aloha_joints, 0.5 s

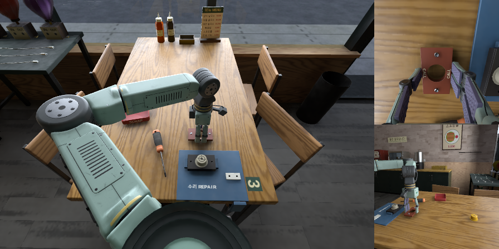R joints -50 93 94 115 89 85 26, 669 -54 29, 0 0 -100, -100 2 0, 57. Torso joints 602. Base. Head 0 50. Camera 233 0 597, 64 0 -77, 0 -100 0
[-0.877, 1.622, 1.647, 2.006, 1.556, 1.480, 0.460, 0.48, 0.602, 0.000, 0.000, 0.000, 0.001, 0.872]

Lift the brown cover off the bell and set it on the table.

[-0.877, 1.612, 1.664, 2.008, 1.574, 1.467, 0.457, 0.43, 0.602, 0.000, 0.000, 0.000, 0.000, 0.872]
